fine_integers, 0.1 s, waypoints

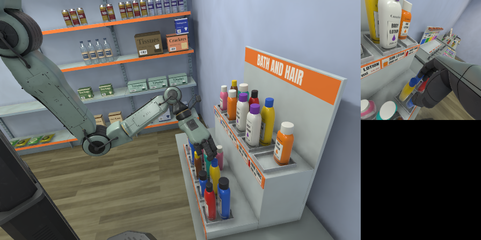R 452 -351 235, 17 -8 -98, -40 -92 0, 54, tips 19 19 149, 31 92 150, 8 93 150, -13 49 77. Base. Camera -33 -722 748, 60 62 -50, 66 -74 -12
45210,-35058,23493,30198,-6262,2911,5444,1895,1910,14856,3069,9248,15020,792,9281,15012,-1335,4896,7733,0,0,0

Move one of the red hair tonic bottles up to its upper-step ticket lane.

37504,-41022,22713,28897,-9391,3520,5480,1896,1992,14856,3066,9258,15017,787,9251,15010,-1340,4881,7913,-17,0,-6
